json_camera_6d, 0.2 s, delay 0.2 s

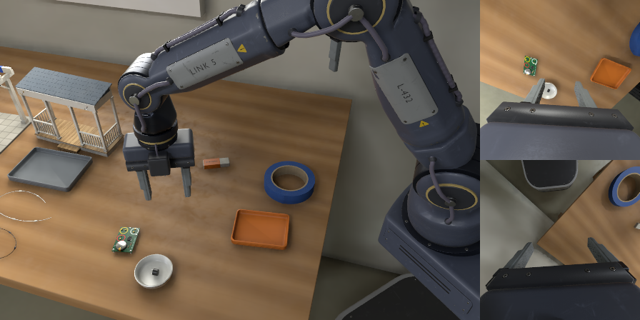R 262 -234 974, 1 75 66, -86 35 -38, 110. L -131 55 766, 2 75 66, 99 -8 6, 60. Camera 676, -1 -75 -66
{"right": {"position": [0.262, -0.234, 0.974], "rotation": [0.516, 0.561, -0.647, -0.856, 0.350, -0.380], "gripper": 0.110}, "left": {"position": [-0.131, 0.055, 0.766], "rotation": [-0.100, -0.655, 0.749, 0.995, -0.079, 0.063], "gripper": 0.060}}

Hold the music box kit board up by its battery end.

{"right": {"position": [0.262, -0.234, 0.975], "rotation": [0.516, 0.561, -0.647, -0.856, 0.350, -0.380], "gripper": 0.110}, "left": {"position": [-0.209, 0.112, 0.802], "rotation": [0.065, -0.663, 0.746, 0.998, 0.035, -0.056], "gripper": 0.060}}
